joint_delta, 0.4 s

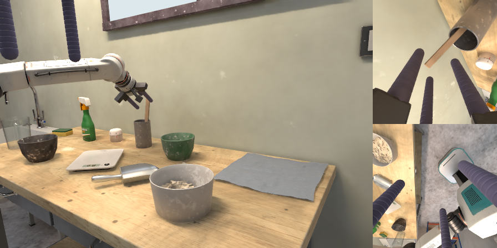R joints 146 12 81 81 98 128 -155, 431 61 366, 0 0 -100, 0 -100 0, 116. L joints 151 66 27 71 -93 -65 -47, 687 807 214, 52 62 -59, -71 -8 -70, 62. Torso joints 644. Camera 523 -345 335, 29 94 -20, 95 -31 -5

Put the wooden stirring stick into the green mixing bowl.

L479502497488471552485500
